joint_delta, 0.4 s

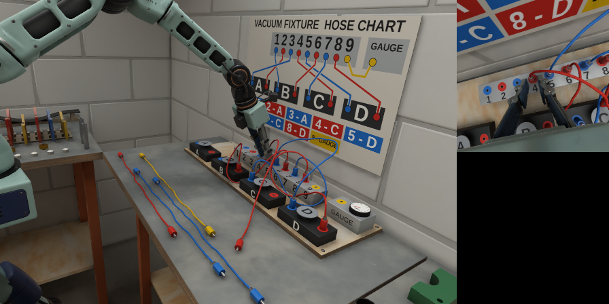R joints -4 51 -22 79 32 27 -20, 742 -122 933, 46 -9 -89, -21 -98 0, 24. Torso joints 387. Base. Camera -4 -705 1287, 66 66 -36, 72 -69 6

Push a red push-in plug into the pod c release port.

R471444462510456584520500 B500500500
